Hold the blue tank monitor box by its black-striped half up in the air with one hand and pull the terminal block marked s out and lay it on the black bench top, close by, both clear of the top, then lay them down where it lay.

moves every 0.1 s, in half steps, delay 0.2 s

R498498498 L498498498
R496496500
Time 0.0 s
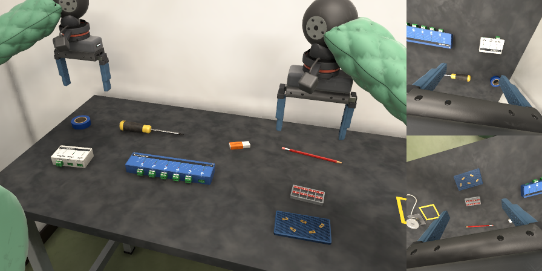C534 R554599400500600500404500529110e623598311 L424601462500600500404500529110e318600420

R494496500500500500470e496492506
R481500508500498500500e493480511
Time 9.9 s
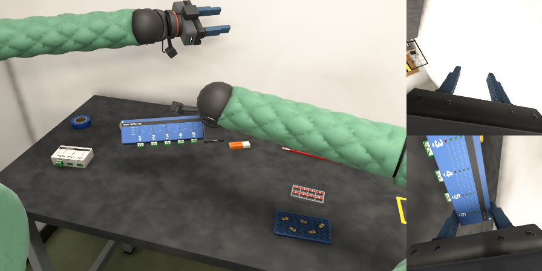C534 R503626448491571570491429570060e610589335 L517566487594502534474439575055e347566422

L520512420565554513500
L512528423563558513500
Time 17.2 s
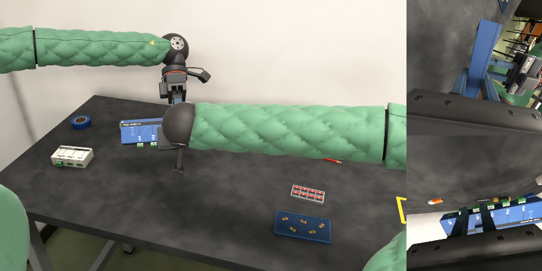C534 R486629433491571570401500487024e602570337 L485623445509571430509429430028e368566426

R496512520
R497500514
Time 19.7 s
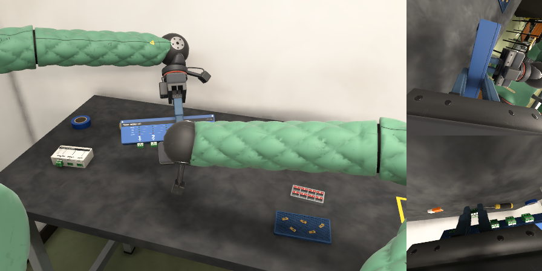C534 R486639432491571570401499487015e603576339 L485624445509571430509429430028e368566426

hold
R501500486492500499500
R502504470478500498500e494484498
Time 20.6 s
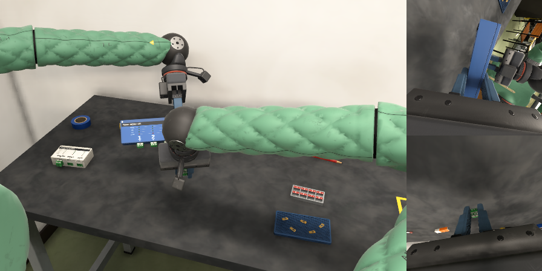C534 R488646420496595532401500487015e597570343 L485623445509571430509429430028e368566426

R499530490467498495500
R500520494488500499500
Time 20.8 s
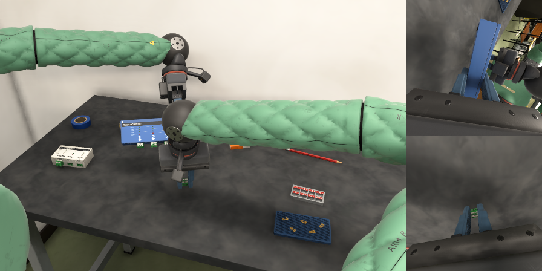C534 R489651417498599510401500488015e594571348 L485624445509571430509429430028e368566426

R500512496498500500500
R500508498 L500494496
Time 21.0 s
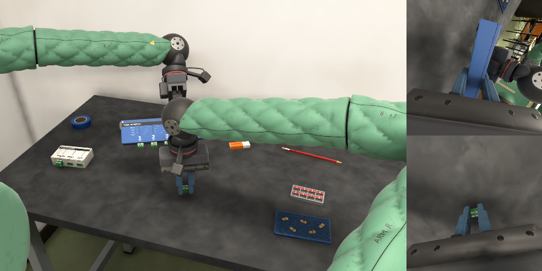C534 R488655417500600501401500487015e593573350 L485624445509571430509429430028e368566426

R500506498
hold
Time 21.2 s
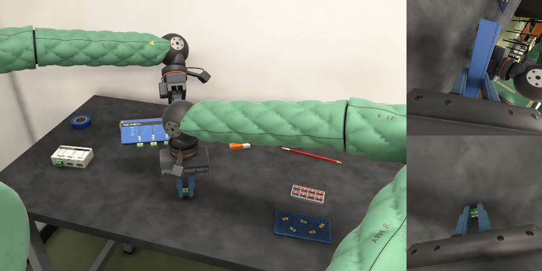C534 R488656416500600500401500487015e593574351 L485623445509571430509429430028e367566426

R500500500
hold
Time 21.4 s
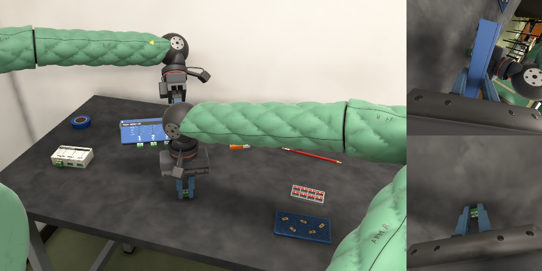C534 R489657416500600500401500487015e593574351 L485623445509571430509429430028e368566426

L498496498
hold
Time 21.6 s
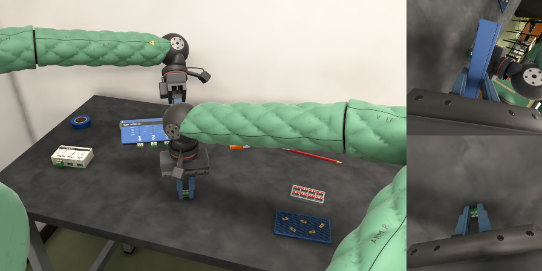C534 R489657417500600500401500487015e593574351 L485623445509571430509429430028e368566426

hold
hold
R498496498500500500515
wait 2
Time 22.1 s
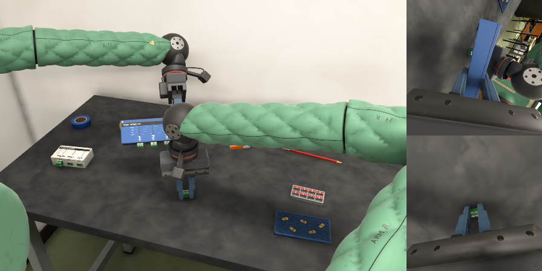C534 R489657417500600500401500487023e593574351 L485624445509571430509429430028e367566426

R500498498
R500494498
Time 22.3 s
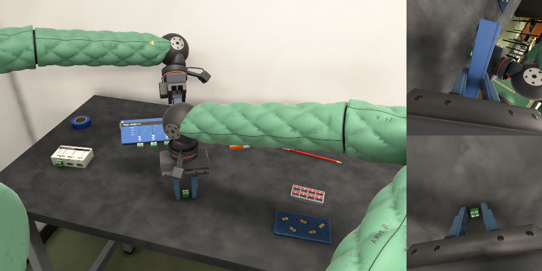C534 R489657417500600500401500487030e593574351 L485624445509571430509429430028e367566426

R500484498
R498462498
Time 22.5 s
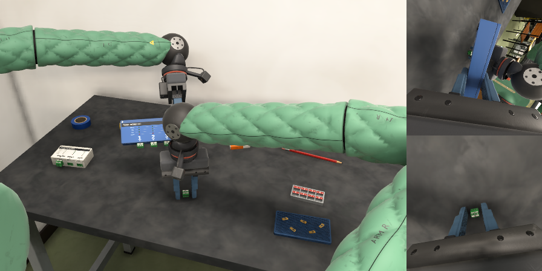C534 R489657417500600500401500487030e593574351 L485624445509571430509429430028e367566426

R498432498e492476495
R500408500502506502500e497466482
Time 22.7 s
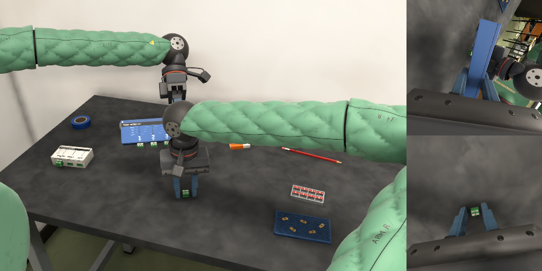C534 R489653417500600500401500487030e593573350 L485624445509571430509429430028e367566426

R502398500504516506500e506470473
R508400501511532515540e519478460
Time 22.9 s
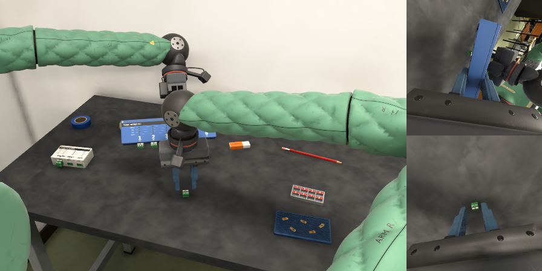C534 R489644417499600501401499489030e593568347 L485624445509571430509429430028e367566426

R515402507518552525540e537484441
R523416514522566530540e545496434
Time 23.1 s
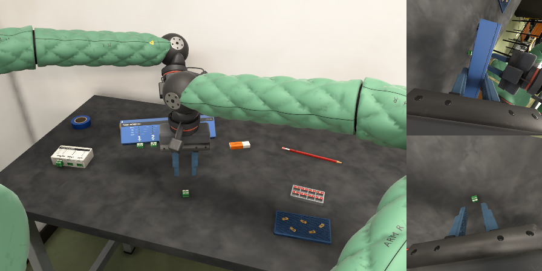C534 R489633417495600505400495500030e595564342 L485623445509571430509429430028e367566426

R528442524527570534540e543508438
R531468538527574534523e540514447
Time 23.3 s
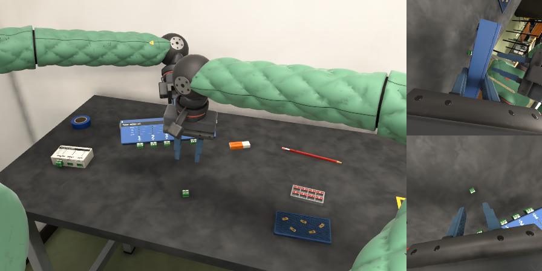C534 R493622419484597519407479529068e600563334 L485623445509571430509429430028e367566426

R532486552527576536500e529516464
R529494562529576536500
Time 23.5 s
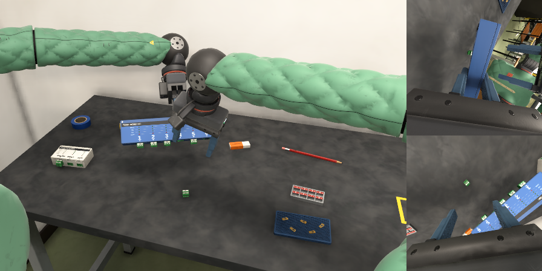C534 R496620423480593531418467546080e605563327 L485623445509571430509429430028e367566426

R527496564529574534500
R521496559527568532500
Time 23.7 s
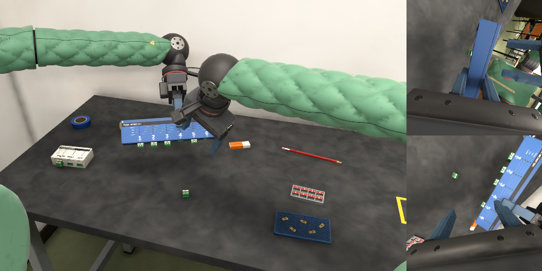C534 R500619431479584550445448566080e607564323 L485624445509571430509429430028e368566426

R514496553524564530500e492506521
R507496540518550523500e488504525
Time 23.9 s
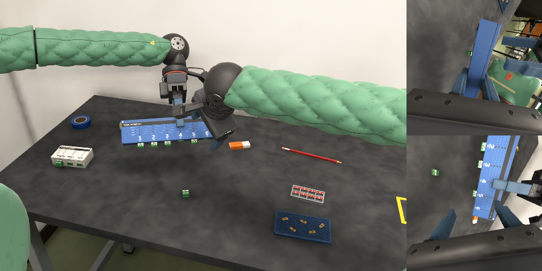C534 R503619438484577562471436571080e608565323 L485624445509571430509429430028e368566426

R500496520511530513500e488506525
R499498508506514506500
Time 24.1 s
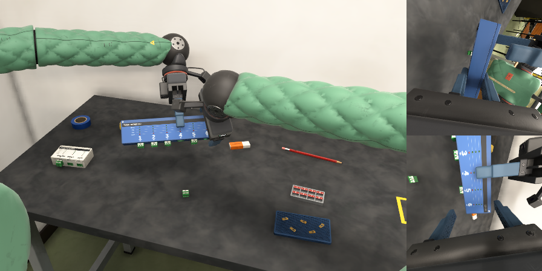C534 R503619441488573567485432571080e607565324 L485624445509571430509429430028e368566426

hold
R498498500502502500500
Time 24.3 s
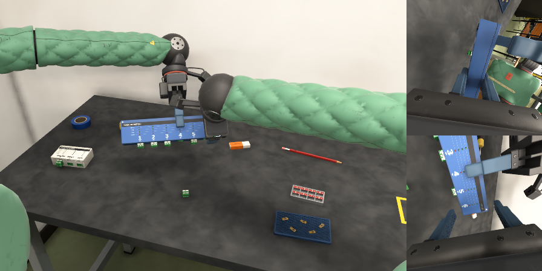C534 R503619442490571570491429570080e606565325 L485623445509571430509429430028e368566426

L498496498
hold
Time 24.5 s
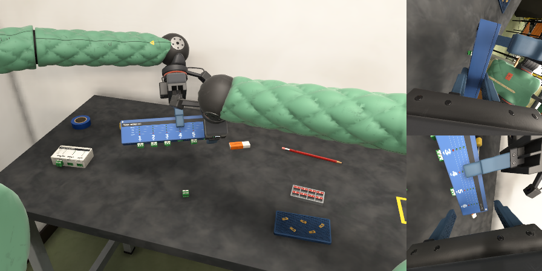C534 R503619442491570570492429570080e606565325 L485623445509571430509429430028e368566426

R496502504
R495510516
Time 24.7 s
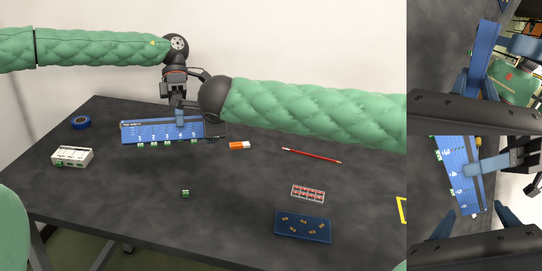C534 R503619443491570570492429570080e606565325 L485623445509571430509429430028e368566426

R496520524
R496526524
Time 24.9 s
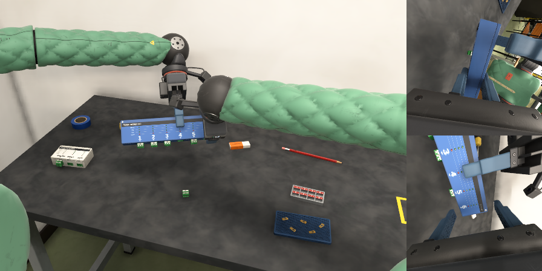C534 R503621445491570570492429570080e606566327 L485623445509571430509429430028e368566426

R495524516
R496514506
